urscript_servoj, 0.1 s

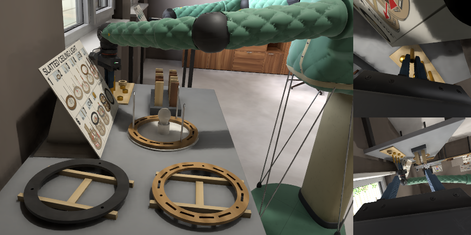R joints 52 81 -62 94 -30 66 90, 702 -524 973, 15 89 -42, -99 17 1, 66. L joints 82 12 -94 63 85 -81 -91, 948 -42 837, 0 0 -100, 61 -79 0, 12. Torso joints 666. Camera 791 1214 1259, -10 -91 -41, -99 8 8
servoj([0.9013, 1.4151, -1.0811, 1.6418, -0.5202, 1.1552, 1.5769]) # right
rq_move(101) # right
servoj([1.4229, 0.2152, -1.6382, 1.0953, 1.4811, -1.4118, -1.5960]) # left
rq_move(227) # left
set_torso([0.666])

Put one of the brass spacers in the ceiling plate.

servoj([1.4303, 0.2178, -1.6321, 1.1017, 1.4849, -1.4225, -1.5941]) # left
rq_move(235) # left
